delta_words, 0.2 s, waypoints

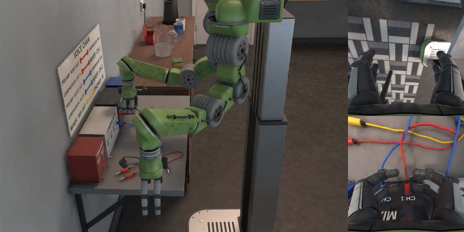R -242 888 1662, 1 100 0, -10 0 -99, 24, tips 19 -20 130, 18 20 131, -18 20 131, -18 -20 131. L -84 752 866, 0 100 0, 1 0 100, 126, tips 18 74 147, 18 -74 147, -18 -74 147, -18 74 147. Base. Camera 962, -1 48 88, 100 3 0

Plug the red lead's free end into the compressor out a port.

R right 36 up 13 away 11 tipaway 1 cw 9 close 1t500500500i500500500m500500500r500501500 L right 0 B500500500
